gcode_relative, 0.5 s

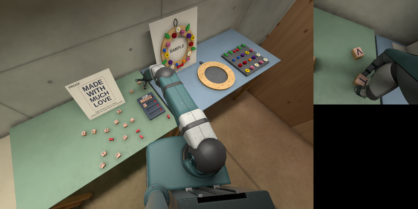R 701 215 23, -22 15 -96, 97 0 -22, 14, tips 15 26 124, 15 66 126, 6 44 74. Base. Camera 5 168 945, 48 -4 -87, -8 -100 0

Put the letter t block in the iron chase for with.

G91 G1 X-0.1 Y0.1 Z0.1 A0.1 B0.2 C0.1 S0.0
M100 (thumb) 1.0 10.3 -2.3
M100 (index) 2.1 -10.3 -3.0
M100 (middle) 0.1 -0.2 -2.5
